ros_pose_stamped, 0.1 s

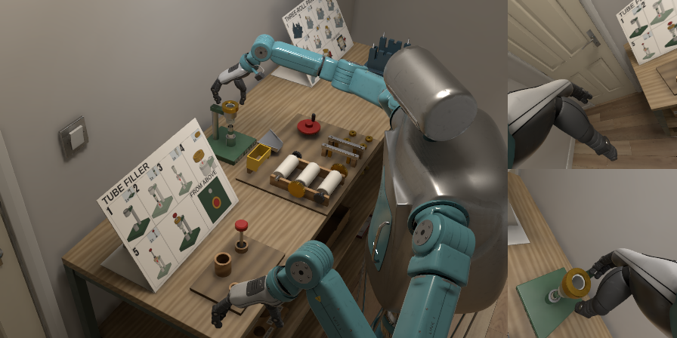R 572 -561 187, 0 -1 -100, 100 -6 0, 62, tips 14 8 124, 21 85 125, 4 85 125. L 431 369 284, 0 0 -100, -100 0 0, 96, tips 15 12 123, 21 -106 124, 4 -106 125. Base. Camera 379 1059 1248, 5 -77 -64, -100 -8 1
right_pose: {position: {x: 0.5724, y: -0.5613, z: 0.1874}, orientation: {x: 0.728, y: 0.685, z: -0.004, w: 0.005}}
right_gripper: {position: 0.0620}
right_thumb: {thumb_x: 0.0140, thumb_y: 0.0083, thumb_z: 0.1241}
right_index: {index_x: 0.0213, index_y: 0.0852, index_z: 0.1254}
right_middle: {middle_x: 0.0043, middle_y: 0.0853, middle_z: 0.1252}
left_pose: {position: {x: 0.4309, y: 0.3687, z: 0.2842}, orientation: {x: 0.707, y: -0.707, z: 0.000, w: 0.000}}
left_gripper: {position: 0.0960}
left_thumb: {thumb_x: 0.0151, thumb_y: 0.0120, thumb_z: 0.1231}
left_index: {index_x: 0.0212, index_y: -0.1056, index_z: 0.1242}
left_middle: {middle_x: 0.0041, middle_y: -0.1062, middle_z: 0.1253}
base: {forward: 0.0000, left: 0.0000, turn_left: 0.000}

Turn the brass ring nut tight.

right_pose: {position: {x: 0.5693, y: -0.5443, z: 0.1869}, orientation: {x: 0.717, y: 0.697, z: 0.001, w: 0.001}}
right_gripper: {position: 0.0621}
right_thumb: {thumb_x: 0.0145, thumb_y: 0.0082, thumb_z: 0.1242}
right_index: {index_x: 0.0213, index_y: 0.0856, index_z: 0.1254}
right_middle: {middle_x: 0.0043, middle_y: 0.0851, middle_z: 0.1252}
left_pose: {position: {x: 0.4311, y: 0.3688, z: 0.2840}, orientation: {x: 0.707, y: -0.707, z: 0.000, w: 0.000}}
base: {forward: 0.0003, left: 0.0000, turn_left: 0.000}
